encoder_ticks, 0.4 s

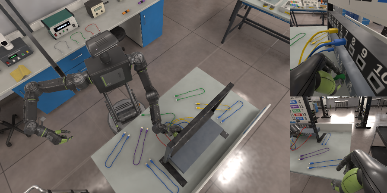R joints 85 108 -83 103 138 -65 -11, 331 -422 286, -12 63 -77, 98 18 0, 14, tips 15 26 124, 15 67 125, 6 44 74, -10 40 66, -22 39 60. L joints 42 2 -23 65 -35 -95 131, 645 267 101, 62 18 -76, 28 -96 -1, 0, tips 14 -40 123, 15 -63 126, 6 -45 63, -10 -43 56, -22 -41 51. Torso joints 450. Base. Camera 859 -53 1322, -47 17 -87, 44 90 -6
3010,3276,1109,3219,3617,1311,1917,14,15,26,124,15,67,125,6,44,74,-10,40,66,-22,39,60,2531,2075,1788,2789,1646,967,3535,0,14,-40,123,15,-63,126,6,-45,63,-10,-43,56,-22,-41,51,450,0,0,2048

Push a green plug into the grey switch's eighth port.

3010,3278,1109,3222,3617,1311,1918,14,15,27,124,15,67,125,6,44,73,-10,40,66,-21,39,60,2522,2079,1789,2807,1647,964,3529,0,19,-67,109,22,-28,109,6,-45,63,-10,-42,56,-21,-41,51,450,0,0,2048
